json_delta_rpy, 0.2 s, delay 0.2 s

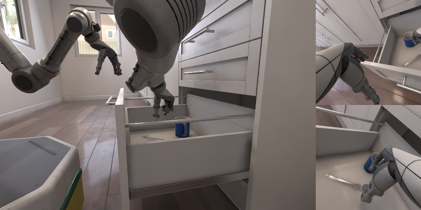R 573 -280 134, 2 12 -99, 99 -11 0, 26, tips 15 21 122, 17 79 123, 7 47 80, -11 43 71. L 484 -48 339, 0 0 -100, -100 0 0, 104, tips 9 10 133, 25 -112 135, 7 -113 135, -11 -113 131. Camera -10 -636 308, 83 53 -18, 54 -84 -2

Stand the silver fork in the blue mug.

{"right": {"position": {"x": 2.1, "y": -0.7, "z": -3.1}, "rotation": {"roll": 0.5, "pitch": -0.4, "yaw": 0.1}, "grip": 0.24}}
